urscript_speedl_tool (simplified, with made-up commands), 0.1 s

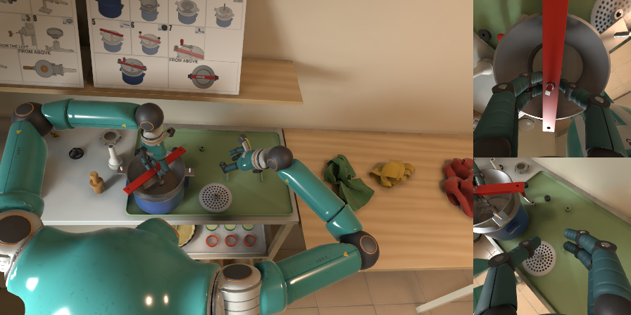R 83 861 638, -52 72 46, 66 1 75, 35, tips 0 -26 146, 12 25 146, -12 26 147. L -144 879 597, 1 100 -1, 76 -1 -65, 20, tips 0 17 145, 12 -20 146, -12 -20 146. Base. Camera 1033, 10 79 60, 99 -13 0

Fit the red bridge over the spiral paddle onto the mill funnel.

right: speedl(in_tool([0.000, 0.000, 0.000, 0.00, 0.00, 0.00]), a=5)
right: rq_move(184)
right: set_thumb([0.000, 0.000, 0.000])
right: set_index([0.000, 0.000, 0.000])
right: set_middle([0.000, 0.000, 0.000])
left: speedl(in_tool([-0.007, -0.009, -0.016, -0.29, -0.04, 0.03]), a=5)
left: rq_move(244)
left: set_thumb([0.000, 0.000, 0.000])
left: set_index([0.000, 0.000, 0.000])
left: set_middle([0.000, 0.000, 0.000])
set_base([0.000, 0.000, 0.00])
